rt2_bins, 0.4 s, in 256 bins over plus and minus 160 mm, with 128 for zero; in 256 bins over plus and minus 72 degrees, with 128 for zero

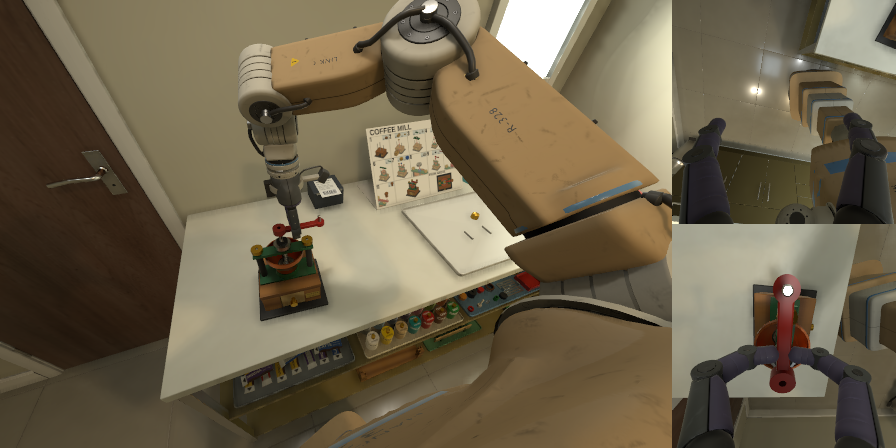R 465 -203 216, -2 0 -100, -95 30 2, 8, tips 0 -13 129, 0 12 130. L 317 298 438, 0 0 -100, 0 -100 0, 126, tips 0 75 146, 0 -74 147. Base. Head -36 42. Camera 89 -48 590, 60 -44 -67, -58 -81 0

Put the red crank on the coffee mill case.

0 128 128 125 128 128 128 255 128 128 128 128 128 128 128 128 128 128 128 128 0 128 128 128 128 128 128 128 128 128 128 128
